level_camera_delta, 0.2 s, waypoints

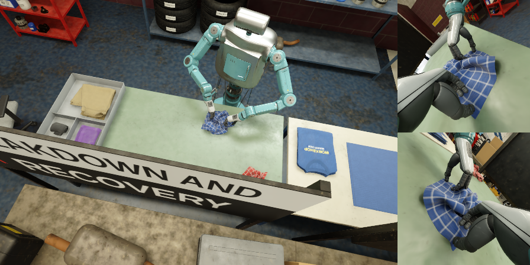R 172 1569 988, 1 100 -2, 31 -2 -95, 30, tips 15 25 124, 21 69 125, 4 71 125. L 321 1570 903, -3 100 -1, 100 3 4, 30, tips 15 -25 124, 21 -69 125, 4 -71 125. Base. Camera 1585, 4 89 46, 100 -5 0

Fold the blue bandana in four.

R500503498499501500470t503533488i499478493m501488496 L500503499500499500470t503467487i499521493m500512496 B500499500
